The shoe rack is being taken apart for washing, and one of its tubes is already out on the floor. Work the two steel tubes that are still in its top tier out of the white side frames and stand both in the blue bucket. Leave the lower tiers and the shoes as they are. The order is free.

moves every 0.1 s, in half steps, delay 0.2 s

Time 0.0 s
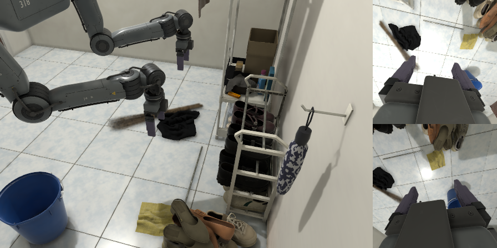C540 R473668444500600500475500403094e390614407 L497656547500600500475500403094e412617522

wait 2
Le497500513
Le498498522
Le498498522
L501500498500500500460
L503498490498496499460e499500507
L506494477497490495460
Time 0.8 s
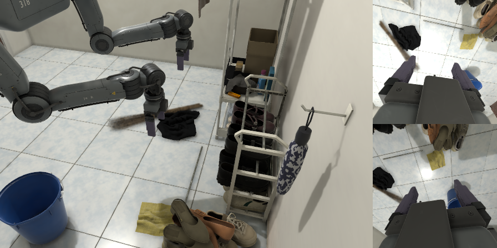C540 R473668444500600500475500403094e390614407 L498656547500600500475500403094e412616525

L513490457495482491500
L520486439491474488500
L523484429490470487500e499502482
L524484427490468487500
L523482429491468485500
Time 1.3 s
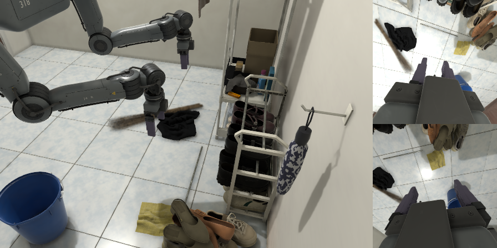C540 R473668444500600500475500403094e390614407 L500655540505600497485498401040e411617523

L523482429491468485500
L523484429490470484500
L525482430490470484500
L523482432490470487500
L522484436491472488500
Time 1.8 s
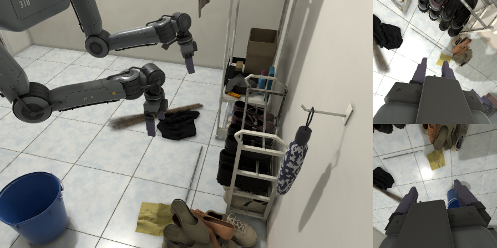C540 R473668444500600500475500403094e390615407 L507650518522597492517487402040e410617517

L517488452493480489500
L510492472495488493500
L503496487497494498500
hold
hold
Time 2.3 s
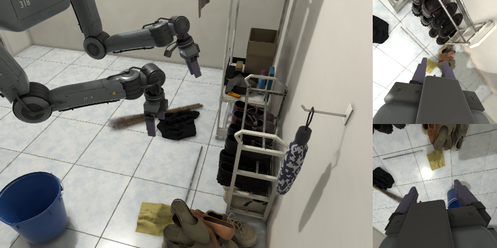C540 R473668444500600500475500403094e390615407 L512646504534594491537478410040e410617514

L500500500
hold
B501506500
B503517500
B506529500
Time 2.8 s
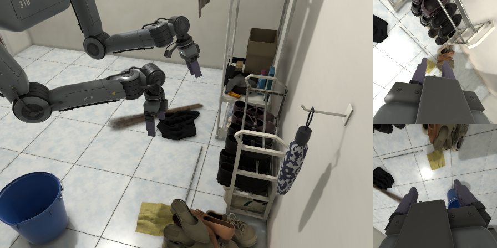C540 R473668444500600500475500403094e390615407 L512646503534593491537477410040e410617514

B508539500
B510548500
B511555500
B512560500
B513562500
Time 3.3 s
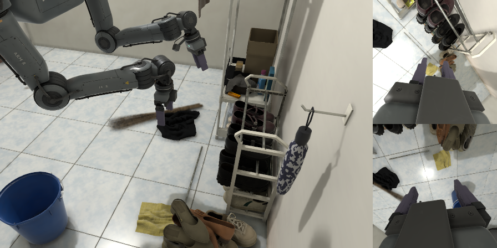C540 R482668462500600500475500403094e398615423 L521646522535593491537477410040e418617530

B513562500
B512559500
B511555500
B510548500
B508540500
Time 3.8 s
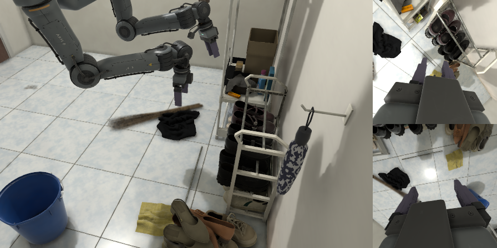C540 R496668491500600500475500403094e413615454 L535645551535593491537477410040e433617561

B506530500
B503518500
B501507500
hold
hold
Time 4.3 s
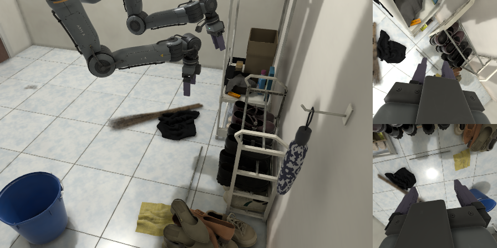C540 R505668511500600500475500403094e422615472 L544645570535593491537477410040e442617579

hold
hold
hold
hold
hold
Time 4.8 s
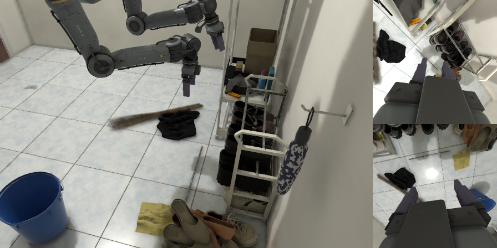C540 R505668510500600500475500403094e422615472 L544646569535593491537477410040e442617579

hold
hold
hold
R500506500 L500506500
R500514500e500514500 L500514500e500514500
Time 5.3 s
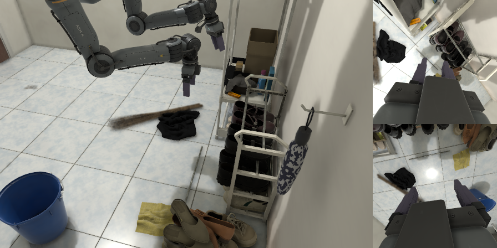C540 R505668510500600500475500403094e422615473 L544646569534593491537477410040e442617579

R500524500e500528500 L498524499e502528504
R500532500e500536500 L500532500e501536506
R500540500e500538500 L502540501e498538499
R500548500e500540500 L500548500e497540490
R498550499e500540500 L498550499e496540489
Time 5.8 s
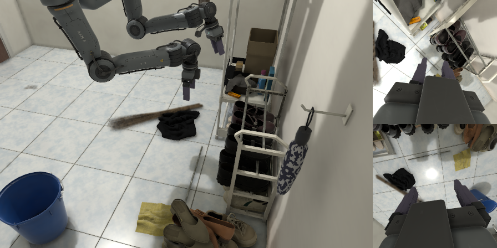C540 R505675510500600500475500403094e422620473 L544652569534593491537477410040e442622579

R498542499e500540500 L498544499e498540496
R500538500e500540500 L500540500e502540501
R502540501e500540500 L502538501e502540501
R502542501e500540500 L502540501e500540500
R500538500e500540500 L500538500e499540502
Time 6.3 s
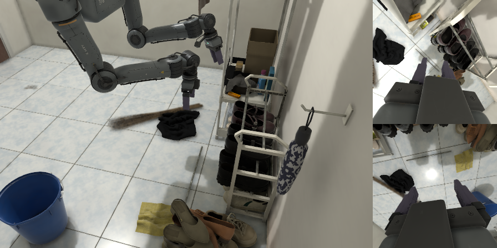C540 R505687510500600500475500403094e422631473 L544665569534593491537477410040e441633577

R498538499e498540499 L498540499e500540500
R498538499e498540499 L500540500e502540501
R500540500e500540500 L500540500e500540500
R502540501e500540500 L500538500e499540502
R502540501e500540500 L500540500e500540500
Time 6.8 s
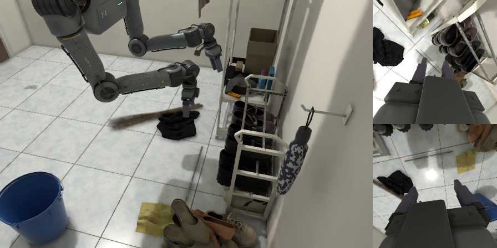C540 R505699510500600500475500403094e422642472 L544676569534593491537477410040e441644577

R500542500e500540500 L500542500e500540500
R498538499e500540500 L500538500e500540503
R498536499e500540500 L500536500e500540503
R500540500e500540500 L500540500e500540500
R502540501e500540500 L500540500e500540500
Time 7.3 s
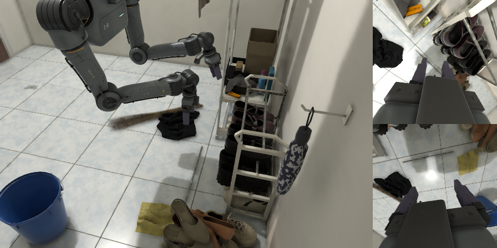C540 R505710510500600500475500403094e422653472 L544687569535593491537477410040e441656578

R500540500e500540500 L500540500e500540500
R500540500e500540500 L500540500e500540500
R500540500e500540500 L500540500e500540500
R500536500e500540500 L500536500e502540504
R500530500e499540502 L500530500e504540511
